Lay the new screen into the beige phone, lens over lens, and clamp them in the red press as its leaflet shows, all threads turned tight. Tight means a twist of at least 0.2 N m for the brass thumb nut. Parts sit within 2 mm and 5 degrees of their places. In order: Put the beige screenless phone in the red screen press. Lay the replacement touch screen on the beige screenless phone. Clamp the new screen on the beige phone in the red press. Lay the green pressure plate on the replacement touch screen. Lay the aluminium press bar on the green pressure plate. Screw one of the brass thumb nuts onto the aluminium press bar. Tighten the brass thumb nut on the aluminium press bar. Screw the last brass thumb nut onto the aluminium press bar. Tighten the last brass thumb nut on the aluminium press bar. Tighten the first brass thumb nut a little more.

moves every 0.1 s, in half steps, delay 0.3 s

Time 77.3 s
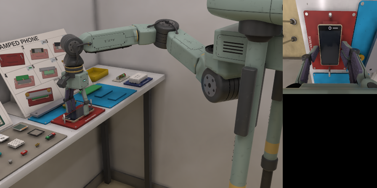C521 R439617514500600500412500547061e523554547

R500456508509500514496
R499442523513500522500
R498448537516500527500
R498458547519502531500
R499466553519502533500e561488518
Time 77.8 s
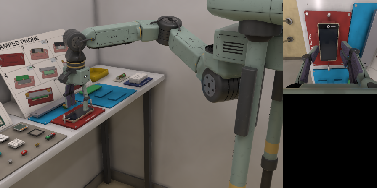C521 R439611515493600504412492546058e525551548

R498476556519500533500e560512524
R496482558519500533500e557532527
R498488560519500533500e558530522
R499490562516502529500e559520518
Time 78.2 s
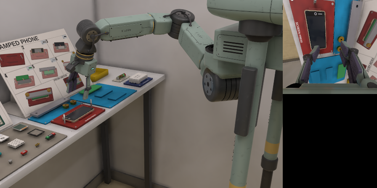C521 R439603525471594518417466544057e537546551

R500494578512502520500
R499500592
R501504592495500495500
R502504577488502482500
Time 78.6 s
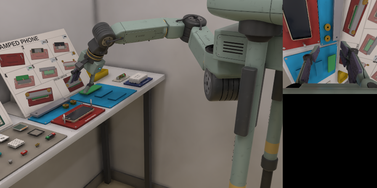C521 R438600539452582529427443539057e550551555

R502504567484502473500
R502508557481500469500
R503512553481500469500
R504514554481502469500
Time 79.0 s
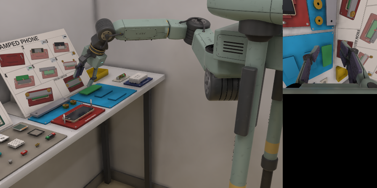C521 R438601557458587526424451542057e554554557

R504520554481502467500
R503526553481502467500
R501530545484502471500
R501532535489500476500e435510475
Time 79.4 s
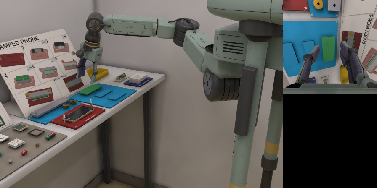C521 R439603569479597512416476548057e543555555

R502530518495500487500
R501524506499500494500
R500516502
hold
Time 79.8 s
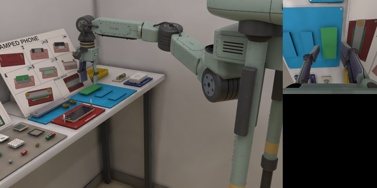C521 R440610577499600500413499549057e527558551

hold
hold
R502510500500498500500
R502520500500494500500
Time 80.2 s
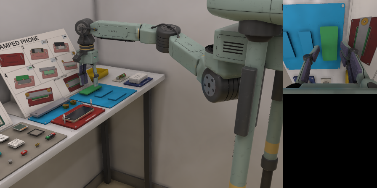C521 R440613577500600500413500549057e525559550

R502526500
R500522500
R500516500
hold
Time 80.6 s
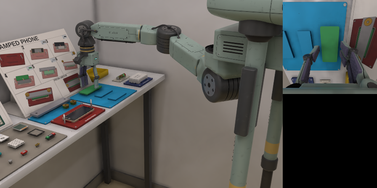C521 R440615577500600500412500547057e526560550

R500502500
R500500500500500500487
hold
hold
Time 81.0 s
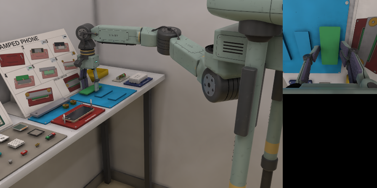C521 R440618577500600500412500547057e526561551

hold
hold
R500500500500500500492
hold
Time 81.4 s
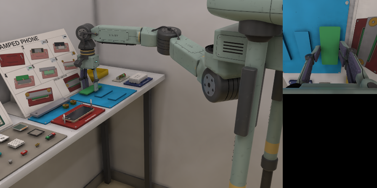C521 R440618577500600500412500547050e526562551

hold
R499478496
R500454492
R501444475
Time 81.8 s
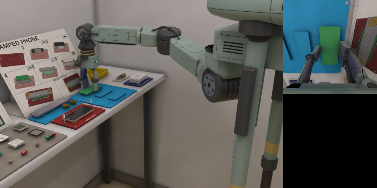C521 R440618577500600500412500547049e526562551

R501452455
R499462429
R498472406
R500484394
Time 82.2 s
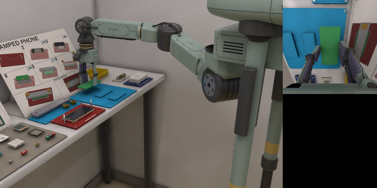C521 R440609574500600501412500547049e527558550

R499494392
R496498388
R496500388
R498502388
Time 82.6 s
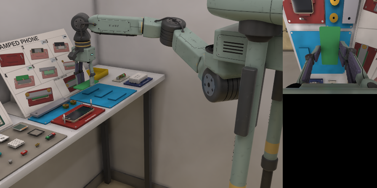C521 R440604554500600501412499547049e530553550

R500504394
R498512404
R499520418
R498532443
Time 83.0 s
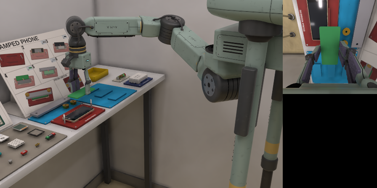C521 R439604531500600501412500547049e528550549

R499538465
R501534484
R501526496
R500514500
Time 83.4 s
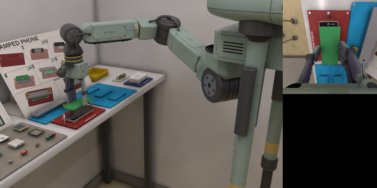C521 R439610515500600501412500547049e524550547

hold
R500500500
hold
hold
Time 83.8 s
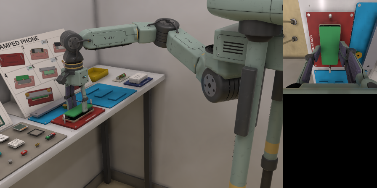C521 R439614514500600500412500547049e523553547

R500502502
R498506500
R500508500
R500508500
R500506500
R500506500
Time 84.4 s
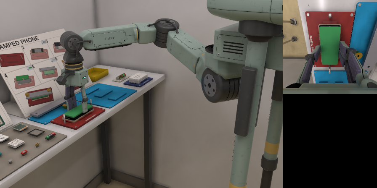C521 R439615514500600500412500547049e523553547

R500506500
hold
hold
hold
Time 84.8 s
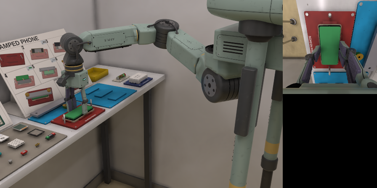C521 R439617514500600500412500547049e523554547

R500500500500500500510
R500500500500500500507
hold
hold
hold
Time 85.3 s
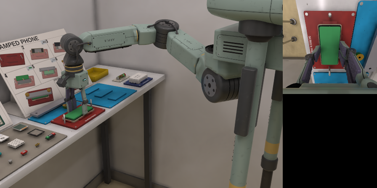C521 R439617514500600500412500547051e523554547

hold
R496482501504500507500
R493466504506500517487
R483460508510500527500
R476466511511500530500
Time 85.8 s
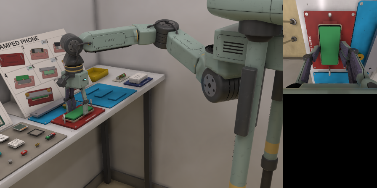C521 R439617514500600500412500547057e523554547

R470474513511500532500
R470476515511500534500
R470480513514500536500
R468486513514500536500
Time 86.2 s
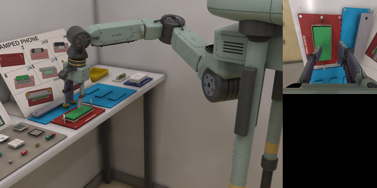C521 R435609516480598508414479546044e528550549

R468490513511500534500
R466492515511498532500
R463494516505498515500
R457500519497500497500
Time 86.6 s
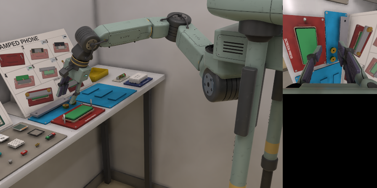C521 R428605519456588517423454543044e534548550

R459504517491500479500
R468506515489500470500
R474506512489500466500
R474510512489500466500
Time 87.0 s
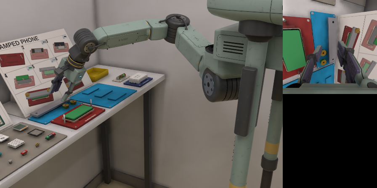C521 R420604523451585518426448542044e533550551

R473514510489500466500
R474514512489500466500
R474516512489500466500
R474516512489500468500
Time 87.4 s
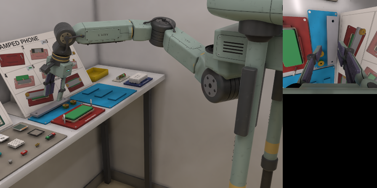C521 R414606525474596510415472545044e519551544

R483518506493502479500
R493518504498502490500
R500510502
R500504502
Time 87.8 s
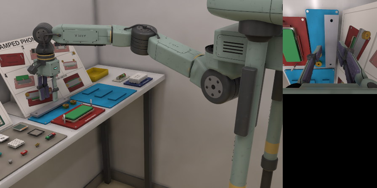C521 R408610528498600500412498547044e501556533

hold
hold
hold
R498504502
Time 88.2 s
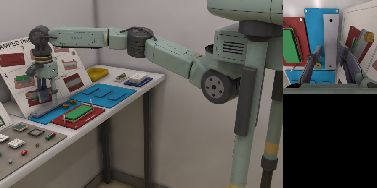C521 R408612528500600500412500547044e498558530

R497510503
R498512502
R498512500
R500512500
R500512500
R500510500
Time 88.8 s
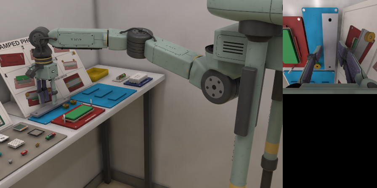C521 R408613528500600500412500547044e498559530

R500510500
R500510500
hold
R500502500
